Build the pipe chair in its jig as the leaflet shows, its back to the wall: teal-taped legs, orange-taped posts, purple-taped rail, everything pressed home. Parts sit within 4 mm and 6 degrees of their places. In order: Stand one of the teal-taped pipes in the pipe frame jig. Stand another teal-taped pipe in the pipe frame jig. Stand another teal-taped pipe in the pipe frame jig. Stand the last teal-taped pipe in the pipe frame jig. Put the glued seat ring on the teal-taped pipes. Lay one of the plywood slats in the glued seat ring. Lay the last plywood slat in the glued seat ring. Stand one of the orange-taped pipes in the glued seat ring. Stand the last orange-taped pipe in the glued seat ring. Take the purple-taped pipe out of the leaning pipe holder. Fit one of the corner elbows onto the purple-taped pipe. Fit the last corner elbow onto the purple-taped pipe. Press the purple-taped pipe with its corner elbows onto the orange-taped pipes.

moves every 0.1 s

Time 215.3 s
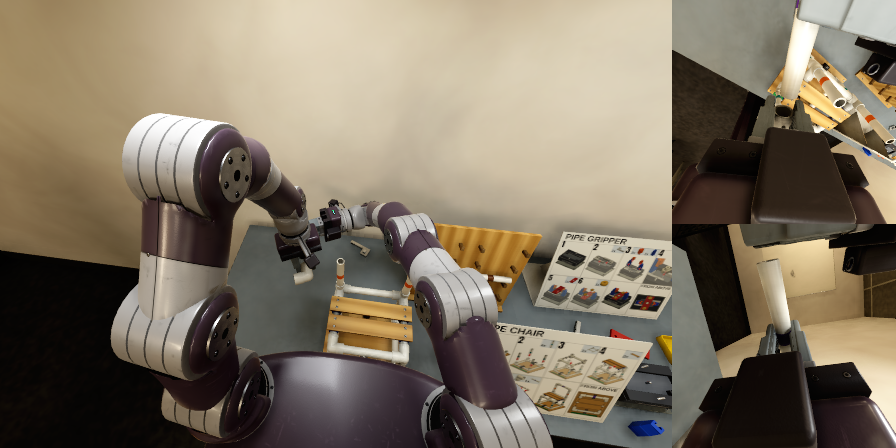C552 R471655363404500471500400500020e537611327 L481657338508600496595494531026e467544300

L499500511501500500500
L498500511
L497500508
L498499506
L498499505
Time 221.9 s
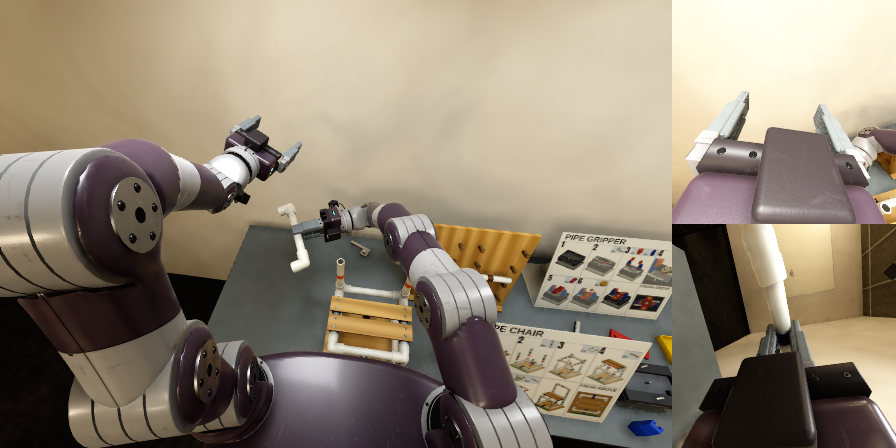C552 R470655363404500471500400500020e537612328 L469590384534518592583539461094e456537277

L522515483493517506500
L520517481492517506500
L517518478491516507500
L515519477491516508500
L512519476491515508500
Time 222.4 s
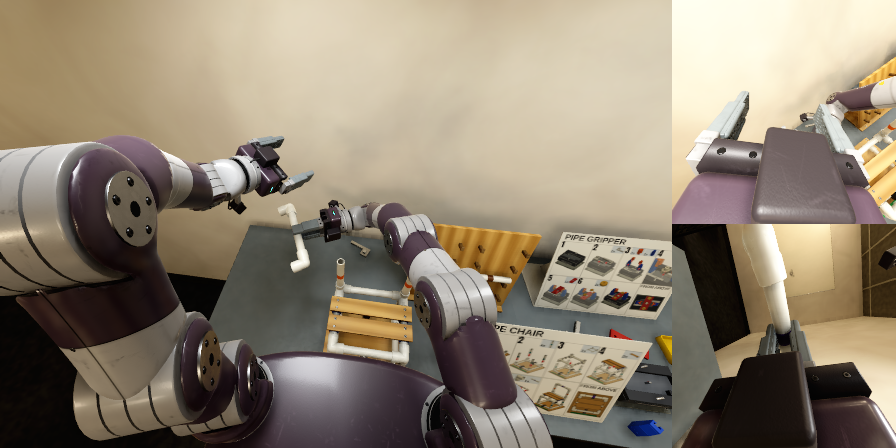C552 R470655363404500471500400500020e537612328 L478600374555537575563541434094e456536277

L508521476490515509500
L504522475490514510500
L500522475490513511500
L495522474489511512500
L492521473489511512500
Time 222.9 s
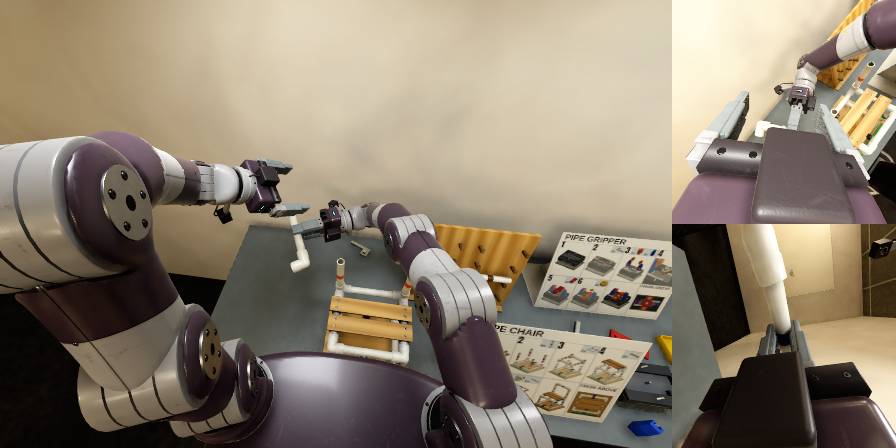C552 R470655363404500471500400500020e537612327 L477612361560560553539536415094e455535277

L491519472489511512500
L490518471489512512500
L489515470489512511500
L487513469488512510500
L485512468487512510500
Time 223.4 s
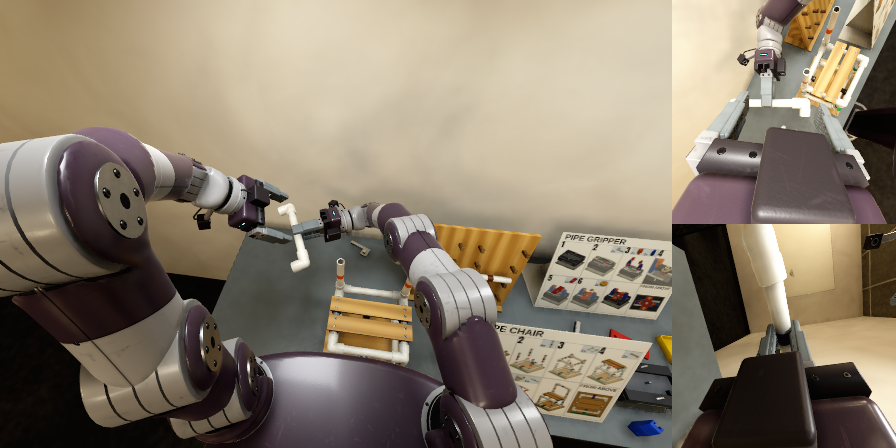C552 R470655363404500471500400500020e537612328 L471621346555579526514523404094e455535277

L483511467487511511500
L480508468487510511500
L479506469487509511500
L482505475489507509500
L487503481492505507500
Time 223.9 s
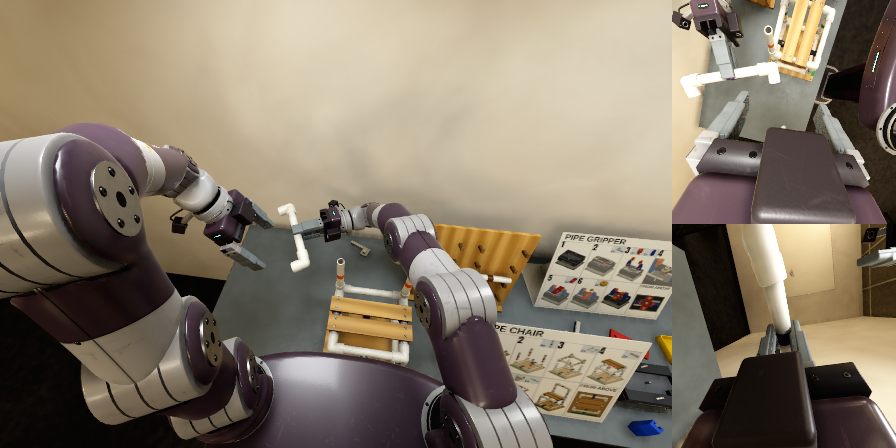C552 R471655363404500471500400500020e537612328 L461625332543590501497503400094e454535276

L494501489495503504500
L499500496
hold
hold
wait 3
L502499498
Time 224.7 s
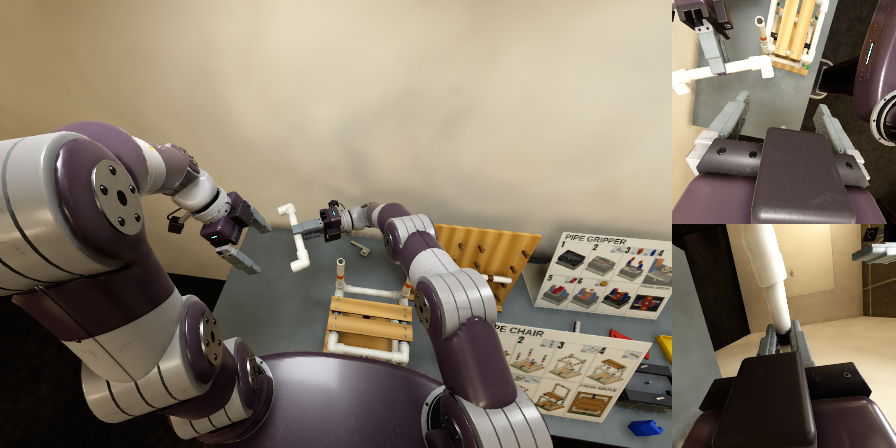C552 R471655363404500471500400500020e537612328 L460625330541591497495499400094e454535277

hold
hold
hold
R504497500500503499500
R507496501500507498500
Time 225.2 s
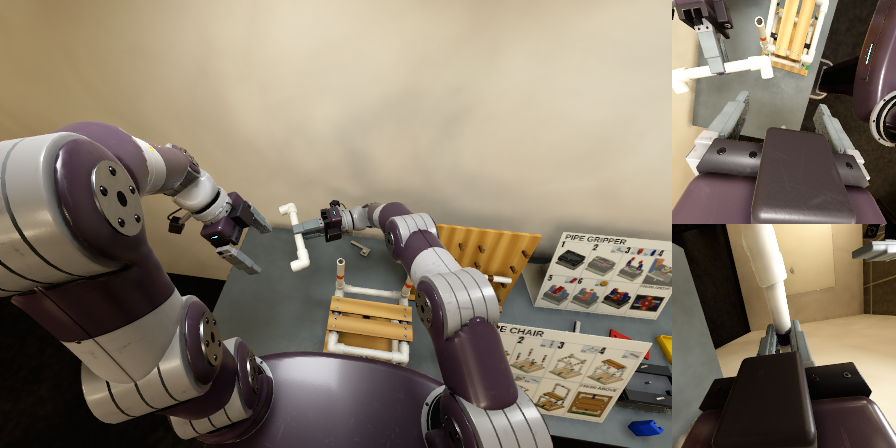C552 R471655363403501475499400500020e538611327 L460625330541591497495499400094e454535276

R511495501500510497500
R512495501500511497500
R513495502501512496500
R513495503501512496500
R513494502500512496500
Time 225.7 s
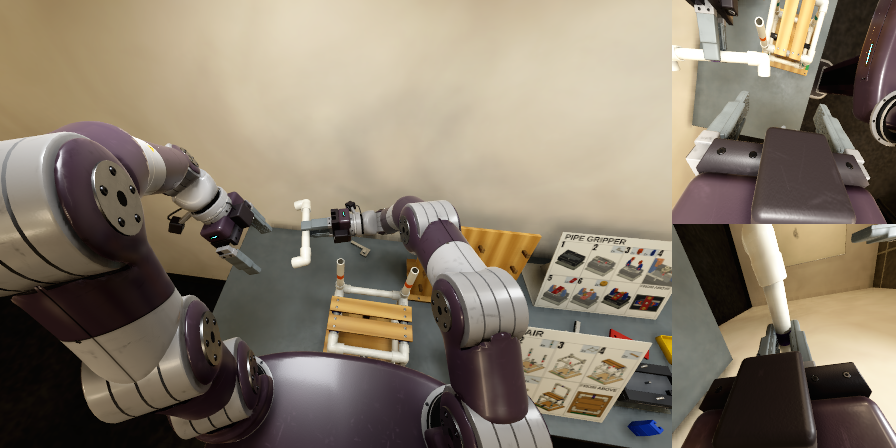C552 R477653365400507496493400500020e542597324 L460625330541591497495499400094e454535277

R513494502500512496500
R513495502500512496500
R513495502500512496500
R513495502499513496500
R513495503499513496500
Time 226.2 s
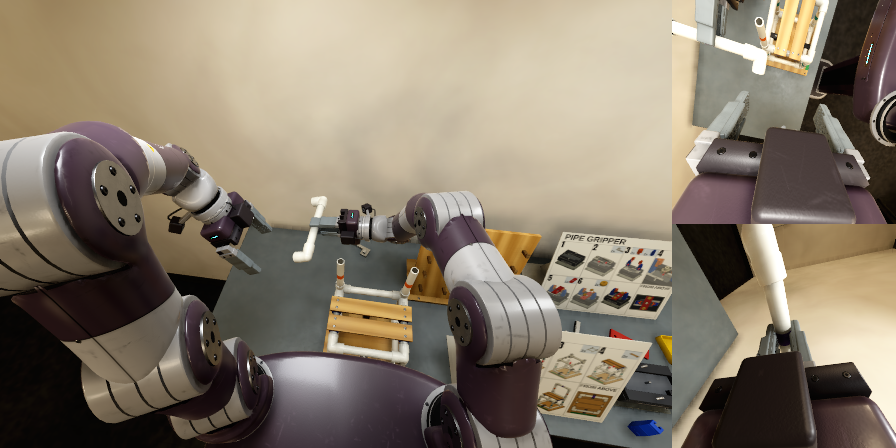C552 R484651367403515520486401504020e545586318 L460625330541591497495499400094e454535277

R514495503499512496500
R514495502499512496500
R513495502499512495500
R513495502499513495500
R514495502498513496500
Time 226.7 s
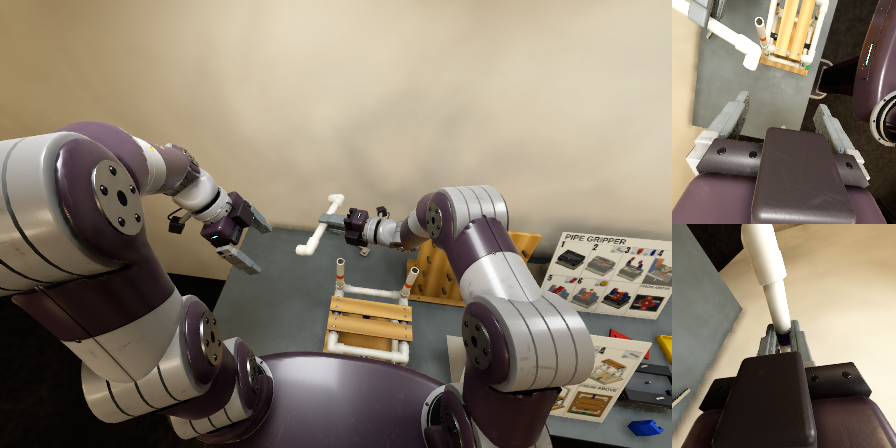C552 R492649369412523542479403510020e546576311 L460625330541591497495499400094e454535277

R514495501498512496500
R514495502498512496500
R514495502498513496500
R514496502498513496500
R514495502497513497500
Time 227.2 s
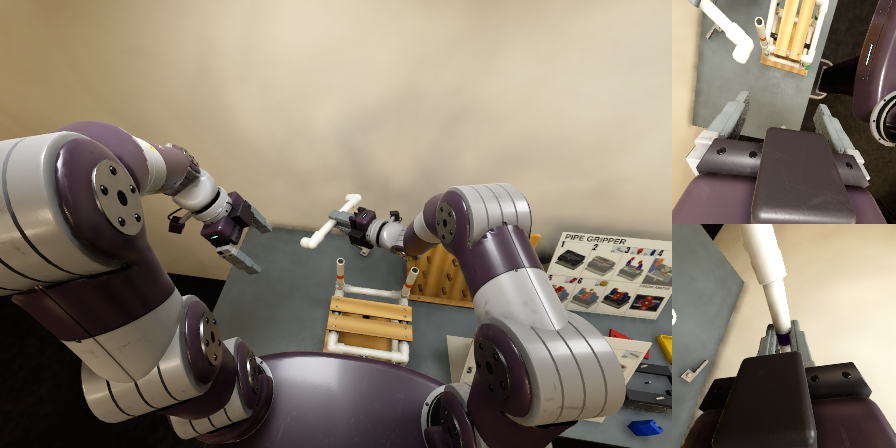C552 R499647371426531559476405520020e546569304 L460625330541591497495499400094e454535277

R514495502497513497500
R514495501497512496500
R514495501497512496500
R515495501497513497500
R515495501497513498500
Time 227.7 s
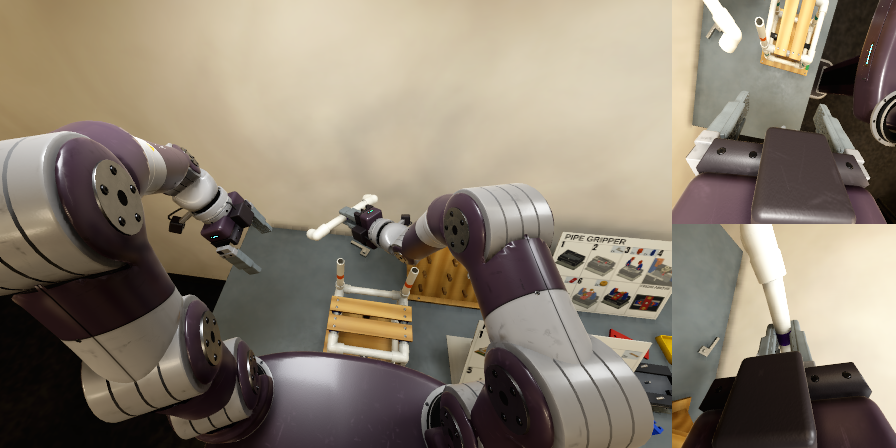C552 R507645372444539573476408531020e545562297 L460625330541591497495499400094e454535277

R515495501497513497500
R515495501497513497500
R516495501497513498500
R516494501497513498500
R515495500496513498500
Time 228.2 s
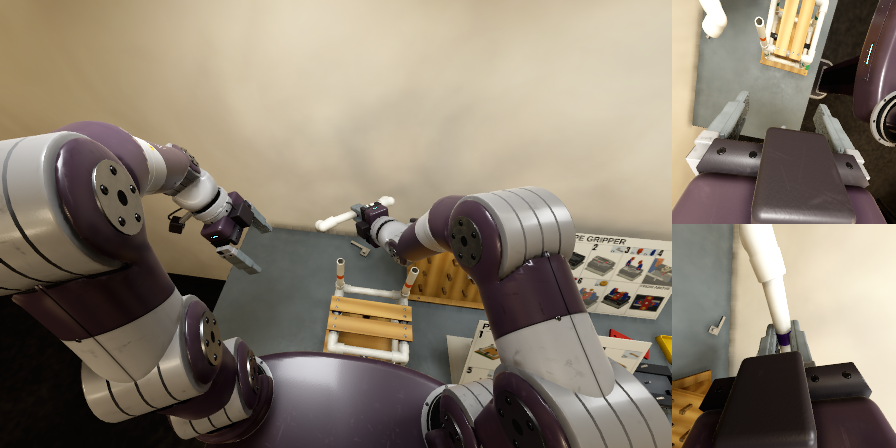C552 R515643374464546581481411542020e544558291 L460625330541591497495499400094e454535277

R514495500496513499500
R513495500497511499500
R511495500498509499500
R509496500499507500500
hold
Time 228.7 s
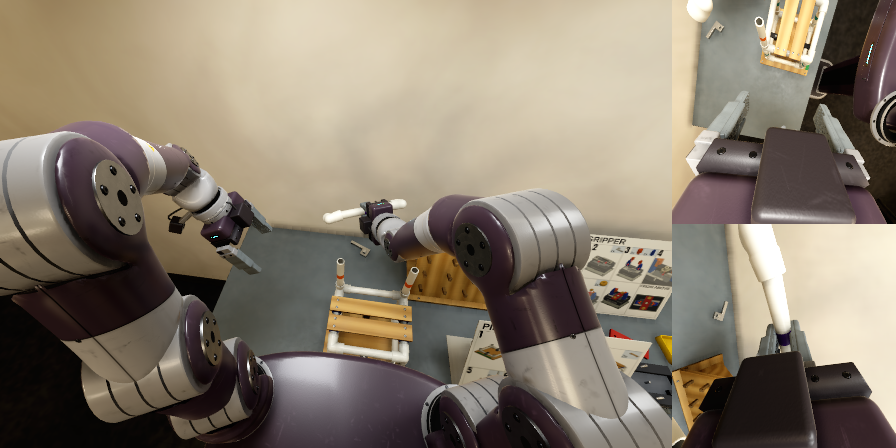C552 R521641374478550584488414549020e543555287 L460625330541591497495499400094e454535277

R502499499500501500500
hold
hold
R501500496497500499500
R502501493493500498500
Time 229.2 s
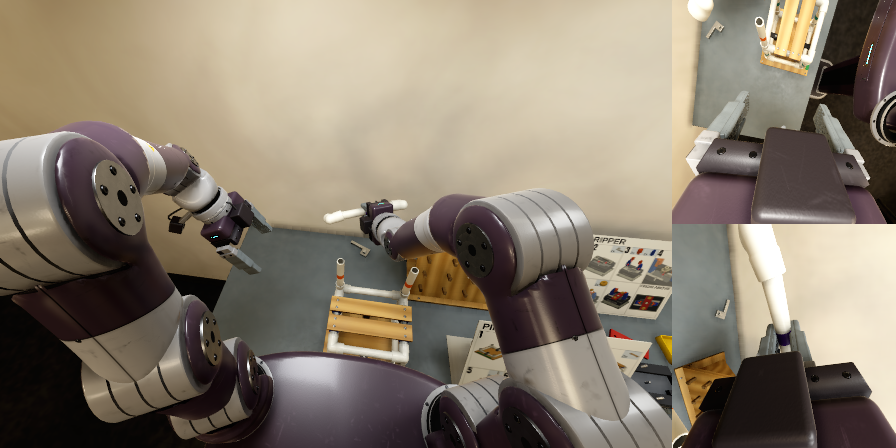C552 R521642373479553582488415552020e543555286 L460625330541591497495499400094e454535277

R503501490490500497500
R503501488489500497500
R503502488488500497500
R504502488487500497500
R504502488487500496500
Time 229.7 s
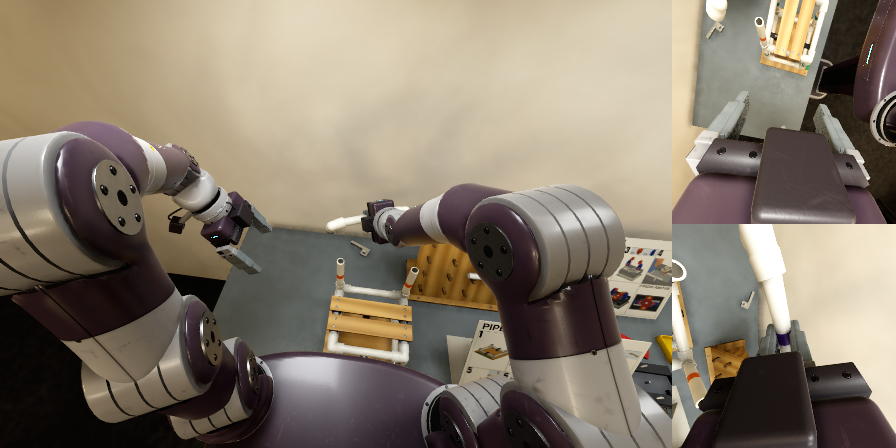C552 R523643368482571568483429569020e544551283 L460625330541591497495499400094e454535277

R504502488487500496500
R503502488487501497500
R504502488488501497500
R504501487488500497500
R504501487487500497500
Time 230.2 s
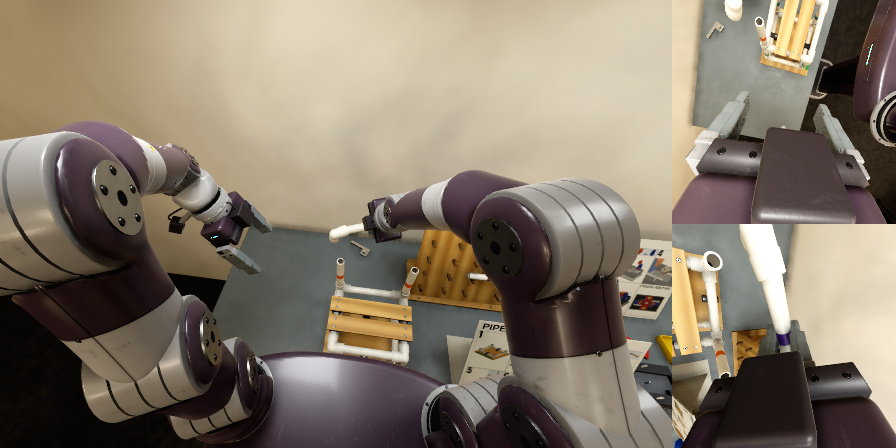C552 R524645361487585550480448583020e544548282 L460625330541591497495499400094e454535277

R503501487487500497500
R503502487487500497500
R504501487487500497500
R504501488488500497500
R504501488488500496500
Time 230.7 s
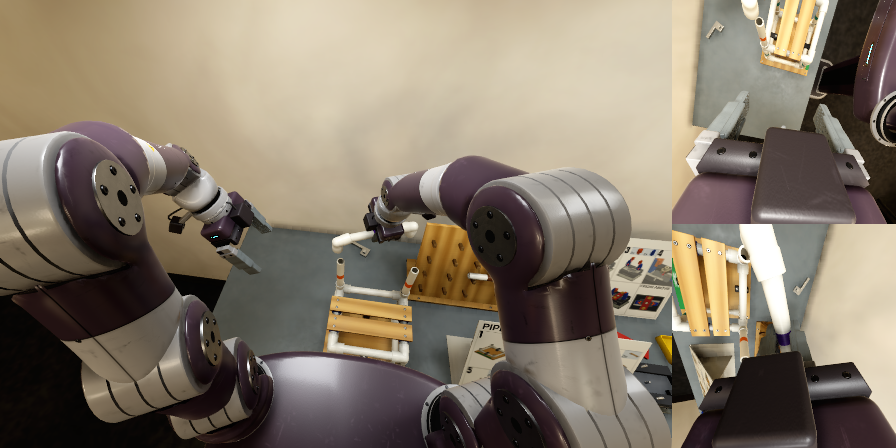C552 R526646355492595529477470593020e544547285 L460625330541591497495499400094e454535277

R503501487488501496500
R503502487491504498500
R504503487495508499500
R504503487498511499500
R503503488501512499500
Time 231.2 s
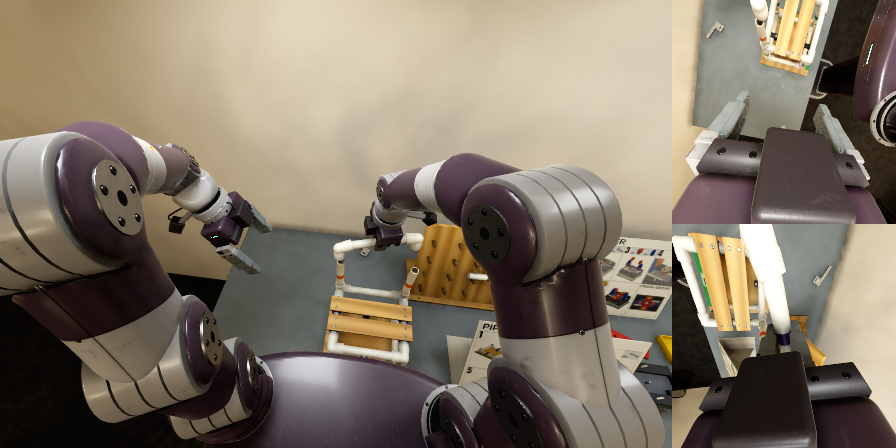C552 R527647349498598518489482598020e543547286 L460625330541591497495499400094e454535277

R503504489502512500500
R503504489502513500500
R502504490501513500500
R502504490501511499500
R502509492501508499500
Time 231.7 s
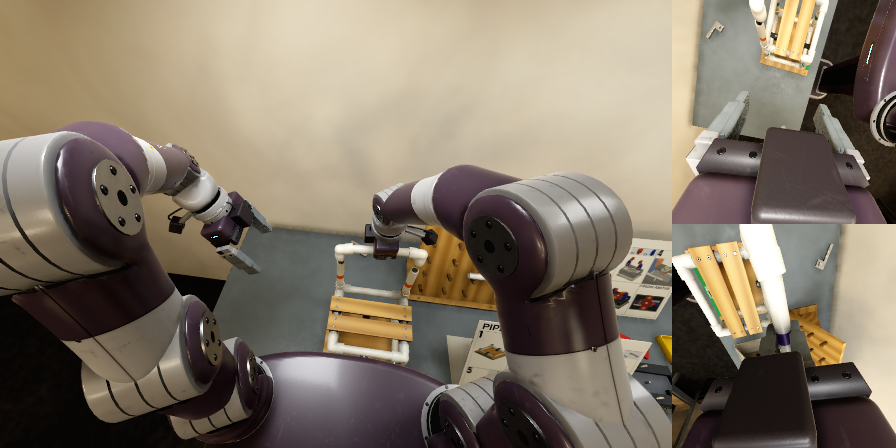C552 R529650344503598521510479597020e542547283 L460625330541591497495499400094e454535277

R501512495501505500500
R501509497
hold
hold
hold
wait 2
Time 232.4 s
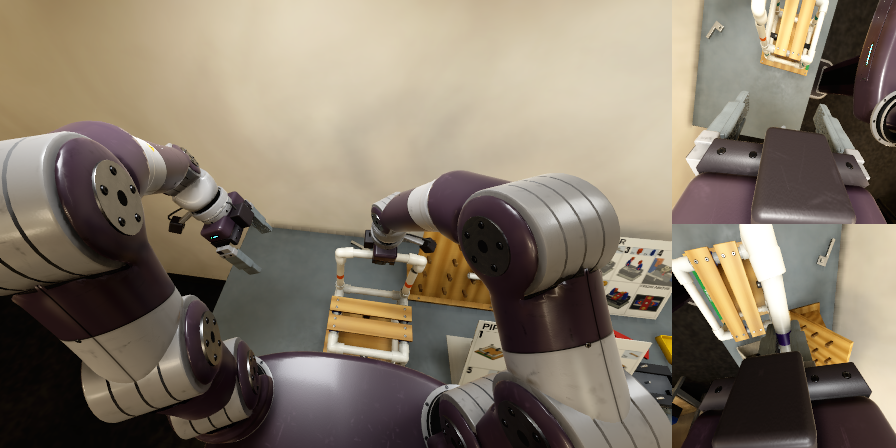C552 R529654343504598521513478597020e542548284 L460625330541591497495499400094e454535277

hold
R500505502500501501500
R499510504
R499510503501501501500
R500506500
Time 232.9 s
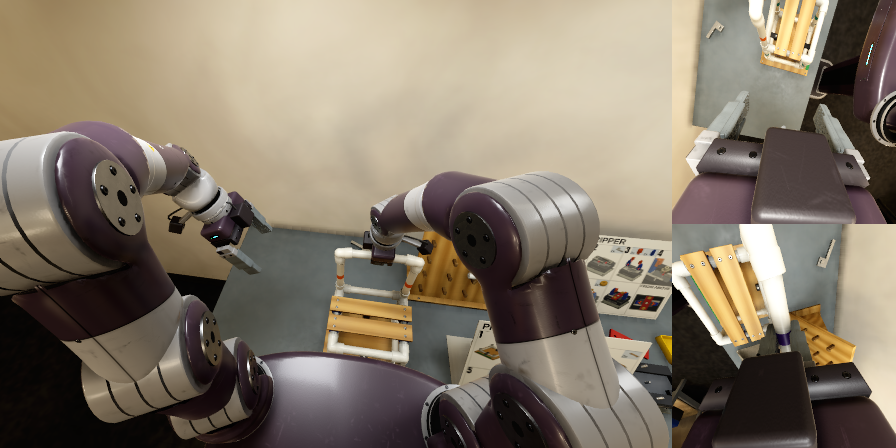C552 R528657345503598522515478596020e541550286 L460625330541591497495499400094e454535277

R501504498
R500504498
R500505497
R500506497
R500506498499499500500
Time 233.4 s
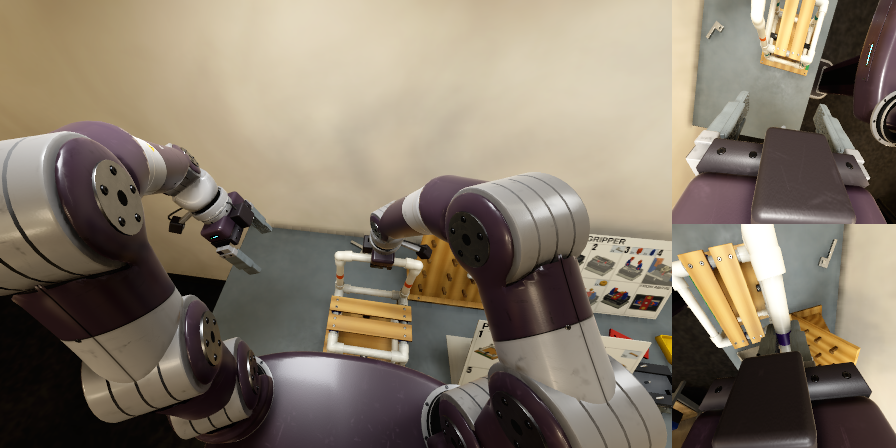C552 R528660344503598522514478596020e540551288 L460625330541591497495499400094e454535277

hold
R500498499500500500500
R501498498
hold
hold
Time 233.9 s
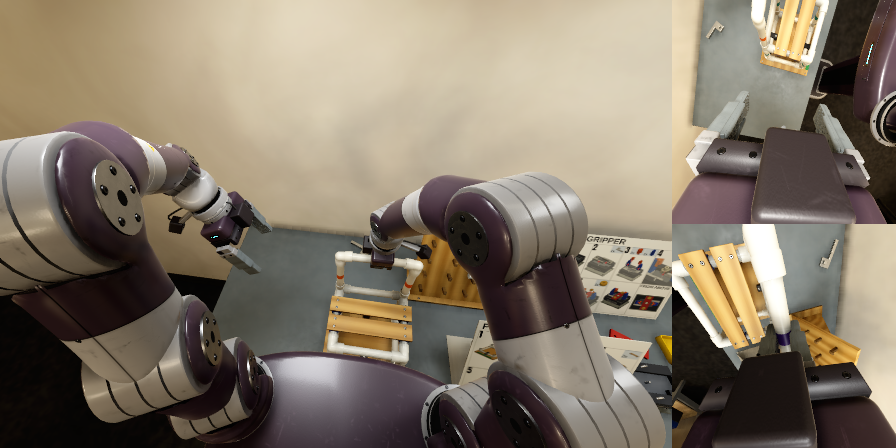C552 R528660344503598522514478597020e541551288 L460625330541591497495499400094e454535277

hold
R500502499
R500505498
R501507498
R501507499
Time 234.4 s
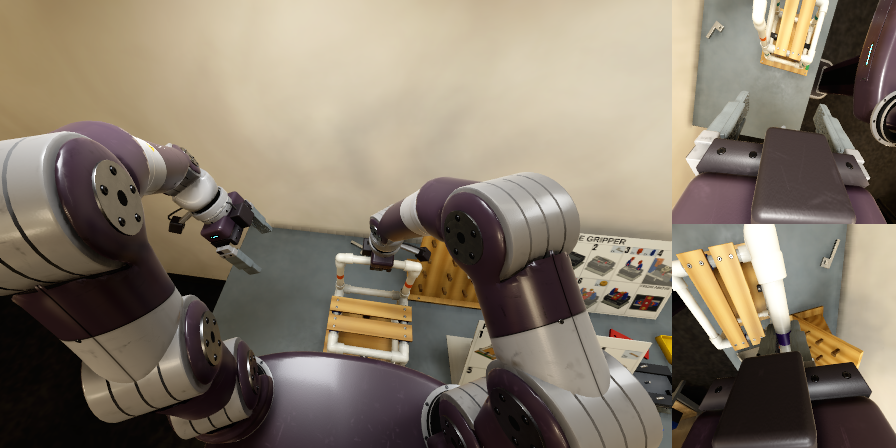C552 R528663344503598521514478597020e540552289 L460625330541591497495499400094e454535277

R501506499
R500505499
hold
hold
hold
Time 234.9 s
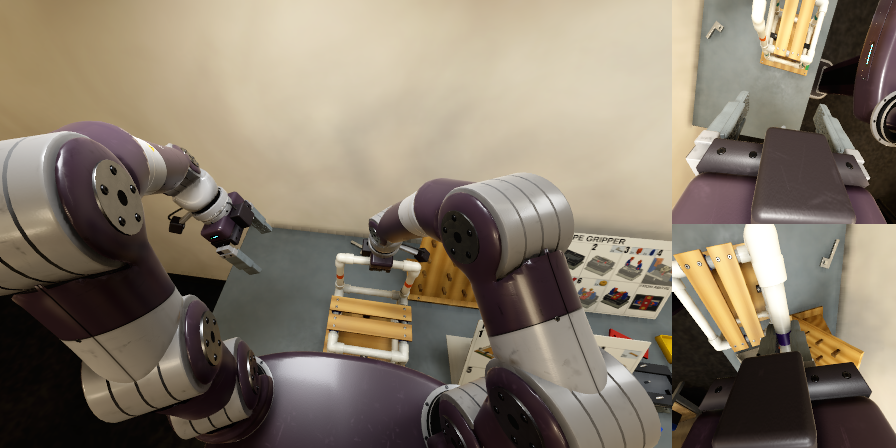C552 R528663344503597522514478596020e540553290 L460625330541591497495500400094e454535278

R501502499500500500500
R501499499500500500524
hold
R500499500500501500500
hold
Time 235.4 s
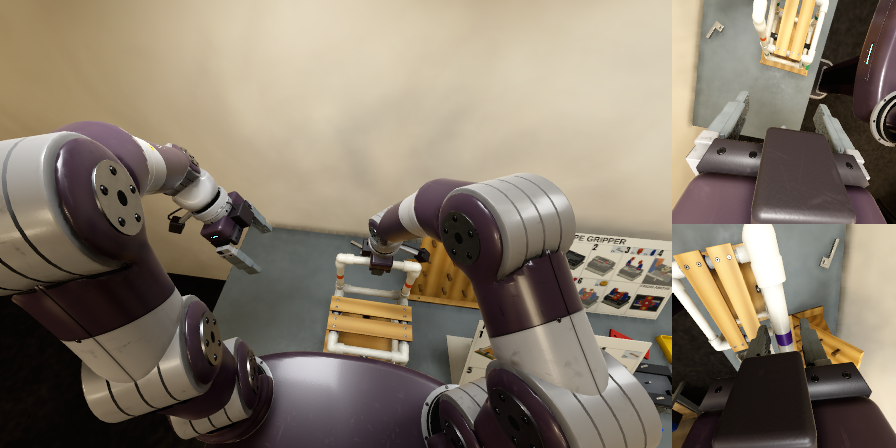C552 R528663344503597522515478596044e540553289 L460625330541591497495499400094e454535277

R501497499
R501488498
R500477497
R499471489
R498471480
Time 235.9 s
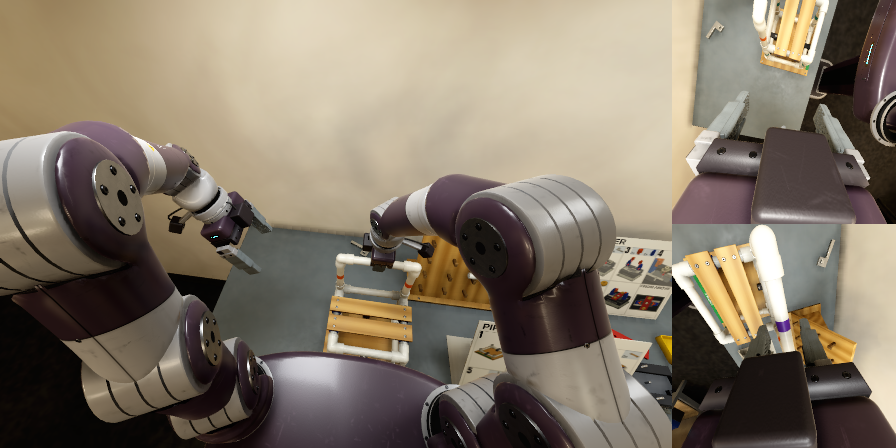C552 R528654341503597523515477596044e541549283 L460625330541591497495499400094e454535277

R496478467
R495485458e505482469 Le500501500
R495490455e505482471 Le500502499
R495491458500500500540e506485473 Le500502499
R496493467499500500540e505490478
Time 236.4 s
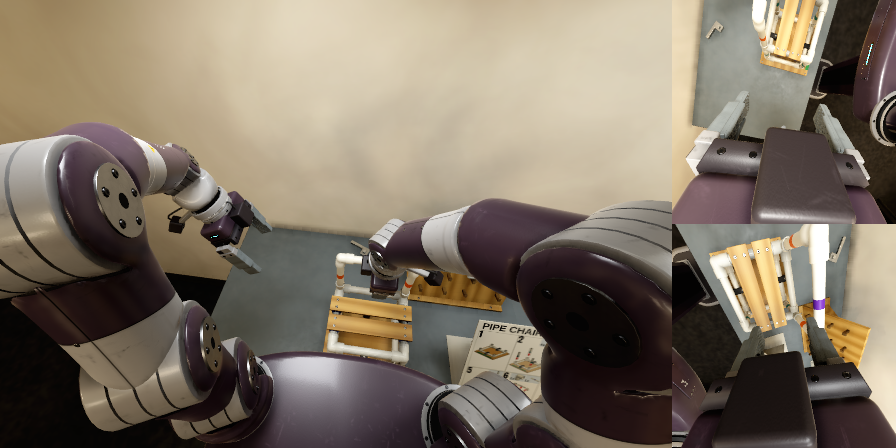C552 R525646321503597524515476596077e545540267 L460625330541591497495499400094e454535277

R497495477499500500532e504492487 Le500500500
R498498487
hold
hold
hold
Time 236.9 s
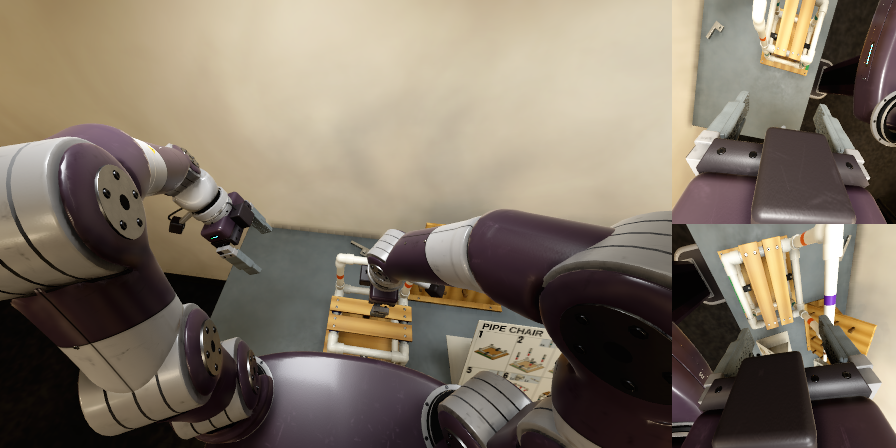C552 R524646317503597523515477596094e546538263 L460625330541591497495499400094e454535277

R501500499
hold
hold
hold
hold
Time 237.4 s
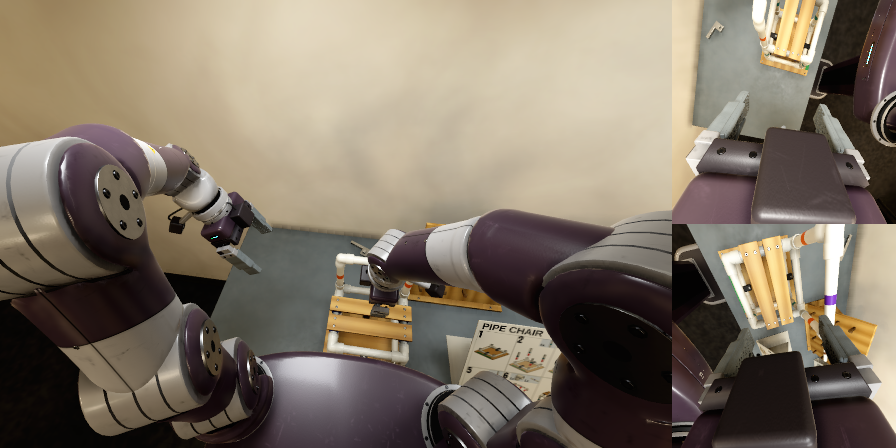C552 R524646317503597523515477596094e546538263 L460625330541591497495499400094e454535277

hold
hold
hold
hold
hold
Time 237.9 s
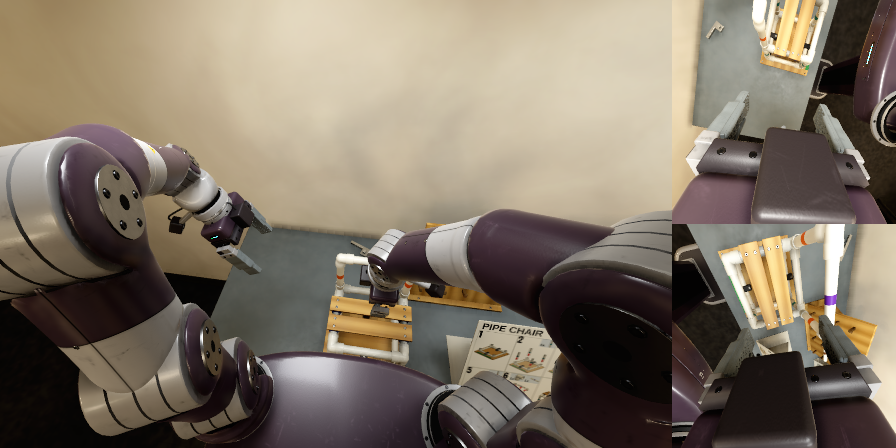C552 R524646317503597523515477596094e546538263 L460625330541591497495499400094e454535277

done
